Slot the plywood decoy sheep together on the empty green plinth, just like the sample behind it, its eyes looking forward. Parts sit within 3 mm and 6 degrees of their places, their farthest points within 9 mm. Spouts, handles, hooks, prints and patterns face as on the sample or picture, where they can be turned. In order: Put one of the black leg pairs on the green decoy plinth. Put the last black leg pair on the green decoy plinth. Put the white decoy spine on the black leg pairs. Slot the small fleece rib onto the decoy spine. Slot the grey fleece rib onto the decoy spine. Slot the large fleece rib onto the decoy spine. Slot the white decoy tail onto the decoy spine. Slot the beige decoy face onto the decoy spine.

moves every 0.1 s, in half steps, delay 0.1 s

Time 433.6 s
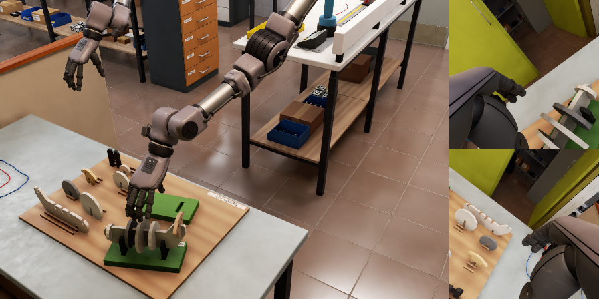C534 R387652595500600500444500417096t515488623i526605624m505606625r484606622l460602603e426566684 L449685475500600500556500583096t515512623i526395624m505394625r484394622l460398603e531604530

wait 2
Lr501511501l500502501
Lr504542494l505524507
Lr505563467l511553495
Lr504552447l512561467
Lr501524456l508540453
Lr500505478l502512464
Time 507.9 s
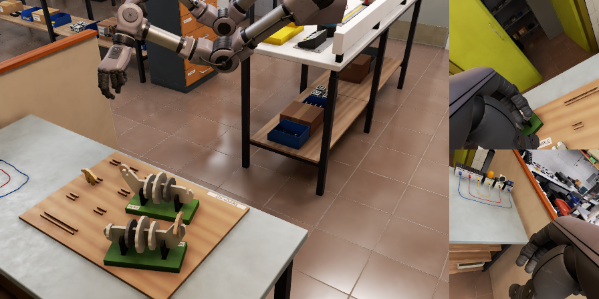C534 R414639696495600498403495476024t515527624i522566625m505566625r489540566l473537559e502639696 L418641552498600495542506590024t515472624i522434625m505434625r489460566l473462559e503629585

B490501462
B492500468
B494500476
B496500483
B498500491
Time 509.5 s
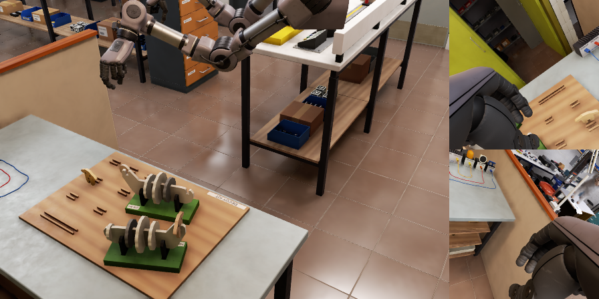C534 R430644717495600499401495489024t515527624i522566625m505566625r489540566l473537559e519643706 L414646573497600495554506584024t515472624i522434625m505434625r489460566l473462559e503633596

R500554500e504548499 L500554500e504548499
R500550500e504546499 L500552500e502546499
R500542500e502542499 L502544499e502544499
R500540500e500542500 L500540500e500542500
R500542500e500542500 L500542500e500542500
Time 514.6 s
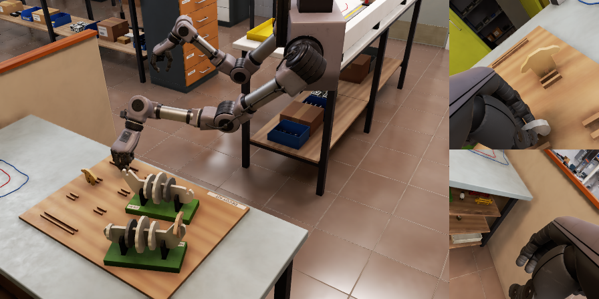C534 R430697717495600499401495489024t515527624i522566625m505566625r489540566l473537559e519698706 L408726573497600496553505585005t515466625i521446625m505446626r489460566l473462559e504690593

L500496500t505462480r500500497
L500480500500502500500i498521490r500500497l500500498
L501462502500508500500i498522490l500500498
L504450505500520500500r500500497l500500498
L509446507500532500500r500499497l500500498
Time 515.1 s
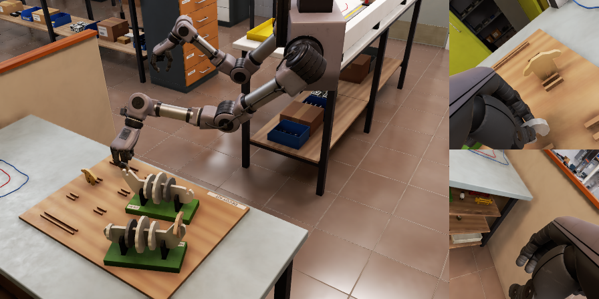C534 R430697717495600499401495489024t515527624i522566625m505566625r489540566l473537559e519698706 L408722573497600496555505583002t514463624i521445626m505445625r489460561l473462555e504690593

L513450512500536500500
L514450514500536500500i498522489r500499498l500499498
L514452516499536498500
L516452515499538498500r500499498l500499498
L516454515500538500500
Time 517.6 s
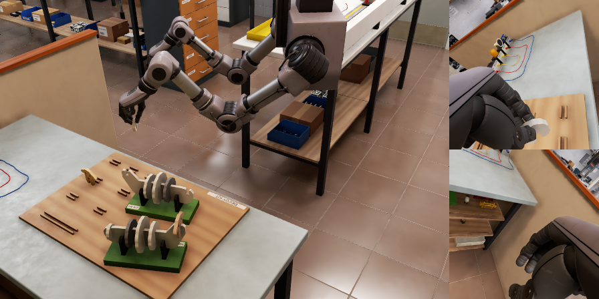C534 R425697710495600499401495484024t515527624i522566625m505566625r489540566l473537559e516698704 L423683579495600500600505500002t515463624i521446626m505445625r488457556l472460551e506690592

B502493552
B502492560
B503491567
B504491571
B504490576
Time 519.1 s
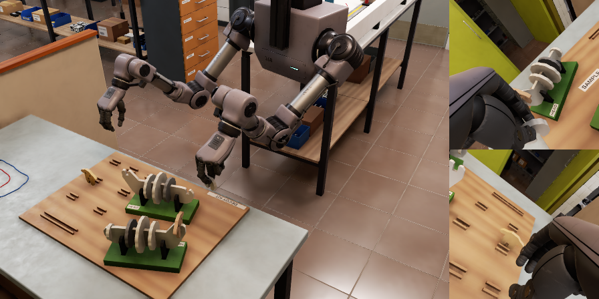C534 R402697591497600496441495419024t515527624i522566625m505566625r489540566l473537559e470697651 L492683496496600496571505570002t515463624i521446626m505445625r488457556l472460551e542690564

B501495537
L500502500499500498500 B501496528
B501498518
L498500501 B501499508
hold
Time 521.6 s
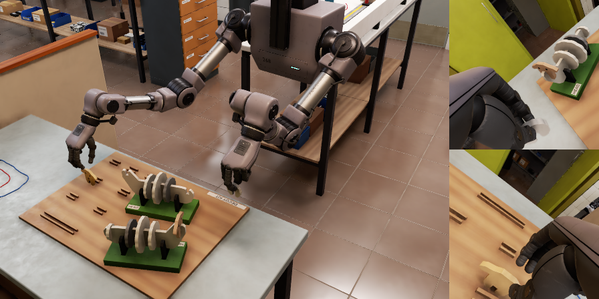C534 R379715562497600496441495420024t515527624i522566625m505565625r489540566l473537559e459684628 L507683489497600496563505578002t515463624i521446626m505445625r488457556l472460551e549690562

R507538489i500497500m500495500
R503538497t500503500i500497500m500495500
R500526500t500503500i500497500m500495500
Rt500503500i500497500m500495500
Rt500503500i500497500m500495500
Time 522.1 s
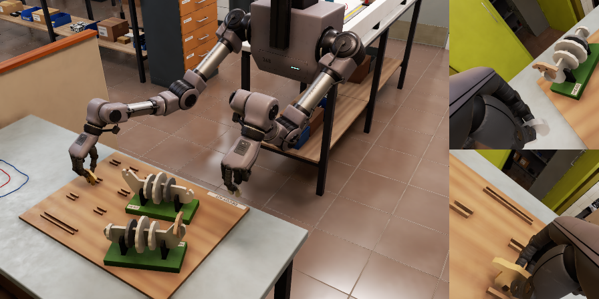C534 R380723560497600495441494420011t515533624i522561625m505557625r489540566l473537559e461685627 L507683489497600496563505578002t515463624i521446626m505445625r488457556l472460551e549690562

Rt500503500i500497500m500495500
Rt500504500i500496500m500495500
Rt499499500i500496500m500500499
Rt500501500i500499500m500498499
Rt501515495i500495498m500492496r500500498l500500499
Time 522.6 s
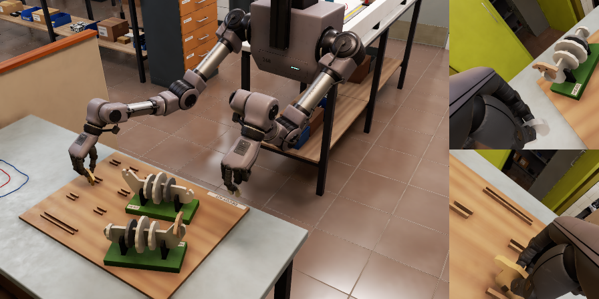C534 R380723560497600495441494420007t515533625i521557625m505554626r489540566l473537559e461685627 L507683489497600496563505578002t515463624i521446626m505445625r488457556l472460551e549690562

Rt503530487i499489495m500485492r500500497l500500498
Rt505538480i499483492m500481489l500500497
R500496500r500500497 L498500501500502500500
R502478499500504500500m500480488r500500497l500500498 L492500507500508500500
R505456496500508500500l500500498 L482502515500516500500
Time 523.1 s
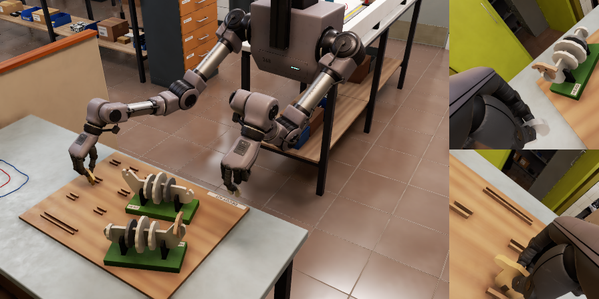C534 R380722560497600495440494420003t516537624i521557625m505553625r489540563l473538556e461685627 L506684489497600496564505577002t515463624i521446626m505445625r488457556l472460551e549690562

R520442484500518500500t504535482r500500497l500500498 L472504521501526502500
R537434474500528500500 L465506528501532502500i498523489m500515492l500499500
R550440467500532500500r500501497l500501498 L466506529501534502500
R552444466500534500500 L462506531503536501500
R552448466500536500500 L460504532503536501500
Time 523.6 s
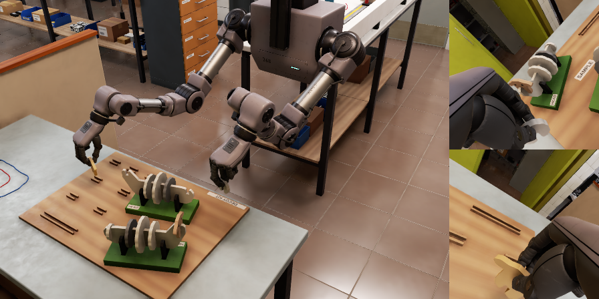C534 R388706554495600496424494435003t515537624i521557625m505553625r488541558l473538553e467686622 L498685496495600497582505557002t515463624i521445626m505445625r488457556l472460551e547690564

R551450464502536499500r500501498l500501498 L462504529501536502500
R553454464502536499500 L462506529501536504500
R555454463500534500500 L462506531503536503500
R555454463500534500500 L462504531503536501500
R553456464502534499500 L462506529503536501500
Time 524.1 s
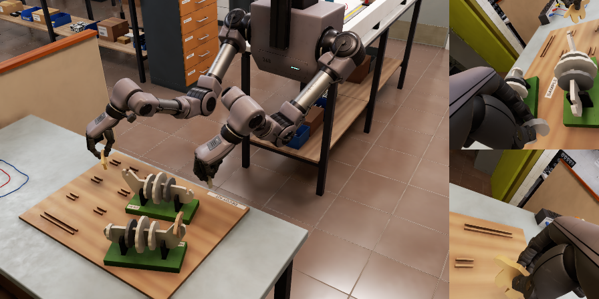C534 R402693545494600497407493463003t515537624i521557625m505553625r488542556l472539551e479682608 L488686505494600501596506527002t515463624i521445626m505445625r488457556l472460551e545688564

R552456462502536499500 L460508532503536501500
R553460464500534500500 L464508528503536501500
R555466463500534500500 L462510531503536501500
R552476466500532500500 L464514528503534501500
R537494474500524500500 L464518528503534501500
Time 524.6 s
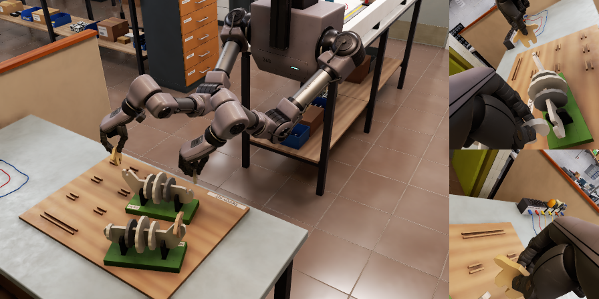C534 R418682534494600499400494498003t515537624i521557625m505553625r488542556l472539551e491670594 L476689514495600505599506490002t515463624i521445626m505445625r488457556l472460551e541682563

R522512485501516497500 L465524528503532501500
R511514494501508497500 L473528520503526501500
L485530512501518502500
L495520504500508500500
L500508500500502500500
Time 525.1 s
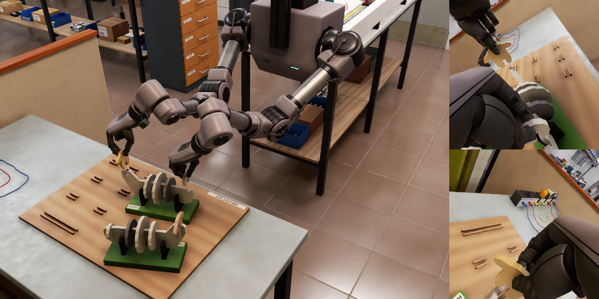C534 R421684532494600500400494506003t515537624i521557625m505553625r488542556l472539551e492668593 L470696518495600507595507470002t515463624i521445626m505445625r488457556l472460551e540680562

hold
hold
R502510499502502506500
R504520499503504509500
R506524498 L503510497
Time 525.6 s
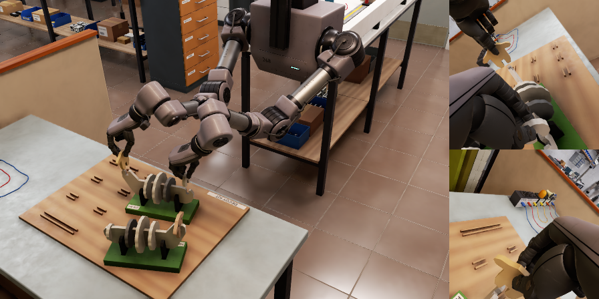C534 R422686532492600501401492507003t515537624i521557625m505553625r488542556l472539551e493668593 L470696518495600507595507469002t515463624i521445626m505445625r488457556l472460551e540680562

R502522499 L502520495
R501522502 L501528497
R501522502 L502530499
R502524499502500499500 L503532501
R502528499 L503530501
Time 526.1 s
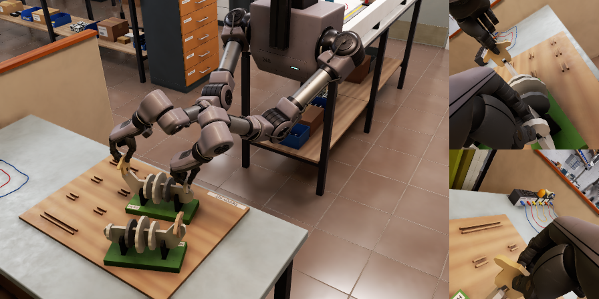C534 R422690532490599502401490508002t515537624i521557625m505553625r488542556l472539551e494671594 L471702518495600507595507469002t515463624i521445626m505445625r488457556l472460551e542682563

R506524500 L499524503
R511518500 L497516503500500500500
R511512500 L499510503
R504512500 L501508502
R499514503 L503508501
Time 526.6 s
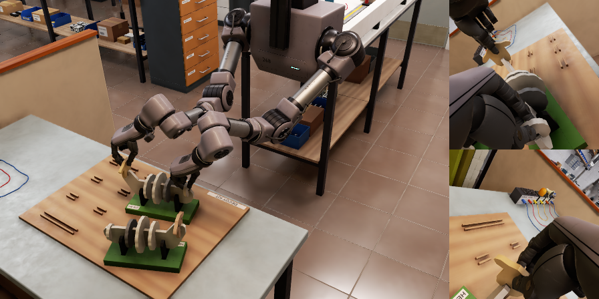C534 R423693532490599502401490507003t515537624i521556624m505553625r488542556l472539551e495672594 L470705518495600507595507470002t515463624i521445626m505445625r488457556l472460551e542684563

R495516504 L505508502
hold
Lt507465481i498524488
R501510504
hold
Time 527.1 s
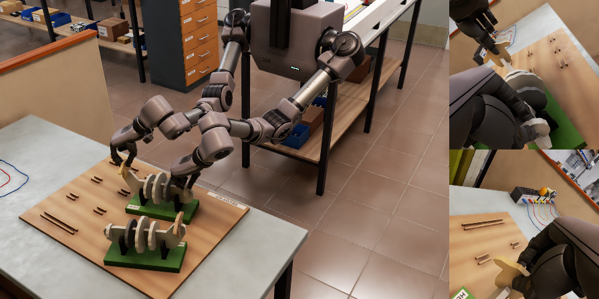C534 R422694532490599502401490507002t515537624i521556624m505553625r488542556l472539551e495672594 L471706518495600507595507470002t515463624i521445626m505445625r488457556l472460551e542684564

R501508502 L503504501t505473488i498519492m500512494
R500504500500500500500 L502502499t501490497i499507498m500504498
R500500500 L500498500t500501500i500499500m500499500
R500500500 L500494500
L500490500t500501500
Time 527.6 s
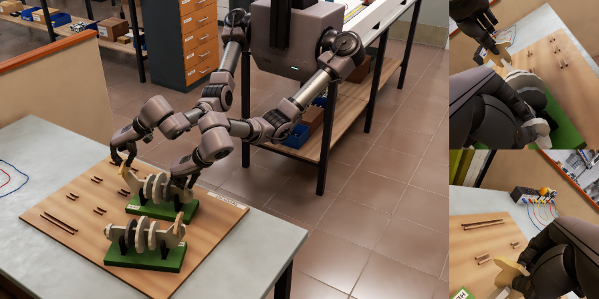C534 R422694532490600502401490508003t515537624i521556624m505553625r488542556l472539551e494672594 L471705518495600507595507470006t515464624i521443627m505444626r488457556l472460551e542684563

L502482499i500500499m500500499
L506476498t500502499i500498499m500498499
L514484497t500504500i501494499m500495500r500501503l500501502
L519496495t500503500i501495499m500496500r500501505l501502505
L516512498i500497500r500501506l501503505
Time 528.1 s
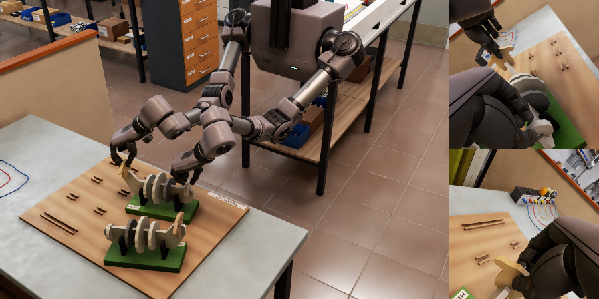C534 R422694532490600502401490507003t515537624i521556624m505553626r488542556l472539551e494672594 L472701517495600507595507470012t515467624i522440625m505440625r488458557l472460552e542683563

R500502500 L508518499r500501506l500502506
R500510500 L501520502i500501500r500501505
R503518501499502503500 L503524501r500501504l500500503
R503526503 L503526503t500499500
R504530505 L505524502
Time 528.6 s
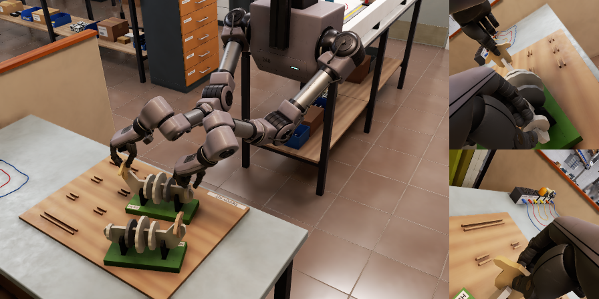C534 R422695532489599501401489508003t515537624i521556624m505553625r488542556l472539551e495672594 L474705517494600507595507470014t515468624i522439625m505439625r489460565l473463559e544685563

R504524505 L505518502i500499501m500500501
R503514503
Lm500499501
Rt506535482i499483492r500501500l500501500
hold
L503510503500500500500
Li500498501
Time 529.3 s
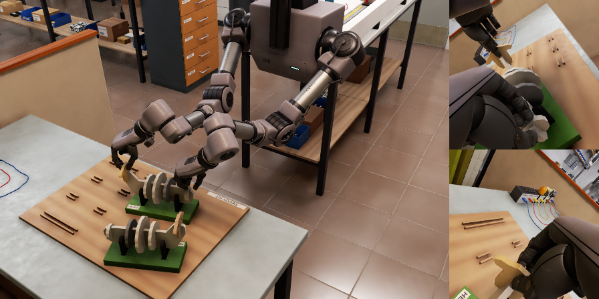C534 R422697532489599501401489508002t516537624i521556624m505553625r488543556l472540551e495674595 L474706517494600507595508469013t515467624i522440625m505439625r489460566l473463559e544686563

L505514502
L506520504
Lm500498501
hold
L506520504
Li500497501
Rt504527488i499487495m500484491 L506518504t500502500i500495501m500496501
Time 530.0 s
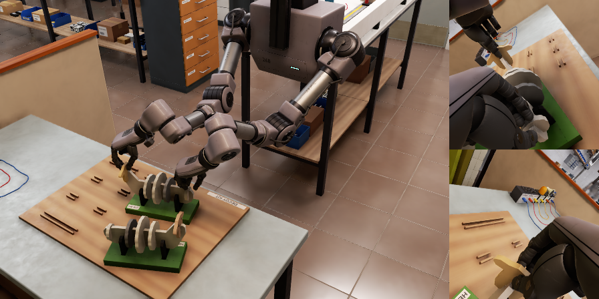C534 R422697532489599501401489508002t516537624i521556624m505553625r488543556l472540551e495674595 L474706517492599507595509469013t515467624i522440625m505439625r489460566l473463559e545687564

R501506502t501510497i500496498m500494497 L503502503499500498500t500506500i501491500m500491501
R500500500500500500500t500499500i500501500m500501500 L502482499t500509500i501486500m500487501
R500498500 L502452493500500500500t500511500i502483499m500483500
Rt500499500 L506428483t500511500i501489500m500489499
Ri500501500m500501500 L519424472t500510500m500493499
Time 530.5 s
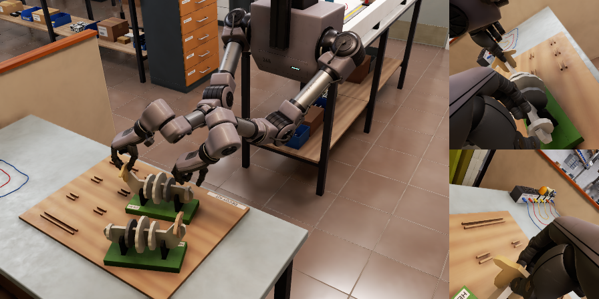C534 R422697532489599501401489508007t516534624i521558625m505554626r488543556l472540551e495673595 L475699516493599507595509469038t515477624i523424625m505424626r489460566l473463559e544685562

Rt500498500i500503500m500503500 L527432464m500498500
R500496500t500494499i501508500m500509499r500499503l500499502 L526450467
R500486500t500490499i501511500m500512499r500498506l501498505 L516468475
R500466500t500489500i501512501m500513500r500497507l501498506 L507484489
R500446500t500489501i501512501m500512501r500499506l500499505 L503494497
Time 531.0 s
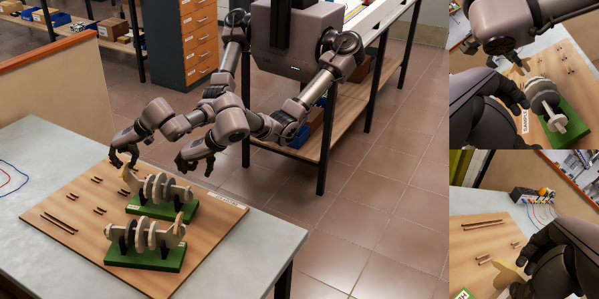C534 R422695532489599501401489508023t516527623i522567625m505564625r488541560l473538554e495673594 L480685508493600507595509469050t515485624i523421625m505420625r489460566l473463559e545679552

R500420500t500490501i501512500m500512500r500500504l500500504
R500404500t500492501i501509500m500509500l500500502
R500416500i500504500
R500438500r500500501
R501470502i500498500m500501500
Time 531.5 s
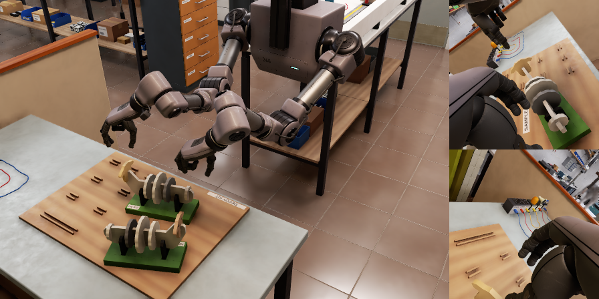C534 R422674532489599501401489508050t515515625i524581625m505579625r489541565l473538559e493664591 L480685508493600507595509469050t515485624i523421625m505420625r489460566l473463559e545678552

R500490500
Ri500499500
R498500501
hold
hold
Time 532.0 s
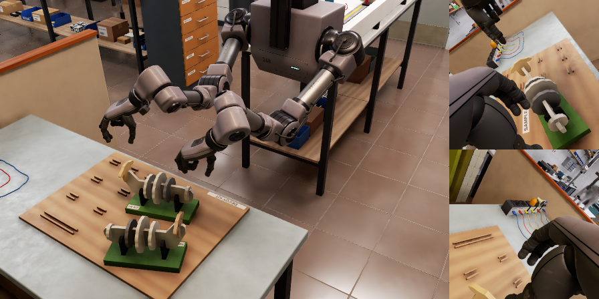C534 R422671532489599501401489508050t515514625i523579625m505579625r489541566l473538559e492661590 L480685508493600507595509469050t515485624i523421625m505420625r489460566l473463559e545678552

hold
hold
hold
hold
hold
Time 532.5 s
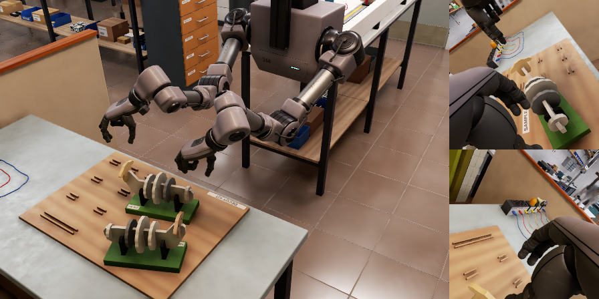C534 R422671532489599501401489508050t515514625i523579625m505579625r489541566l473538559e492661590 L480685508493600507595509469050t515485624i523421625m505420625r489460566l473463559e545678552

hold
hold
hold
hold
hold
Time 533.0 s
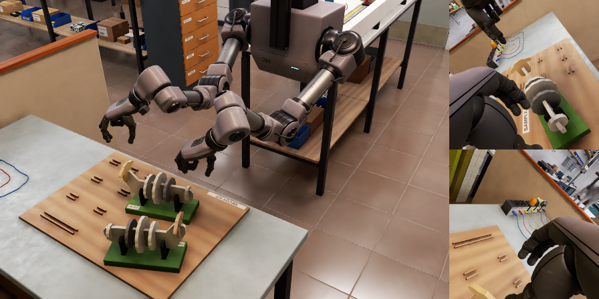C534 R422671532489599501401489508050t515514625i523579625m505579625r489541566l473538559e492661590 L480685508493600507595509469050t515485624i523421625m505420625r489460566l473463559e545678552

done
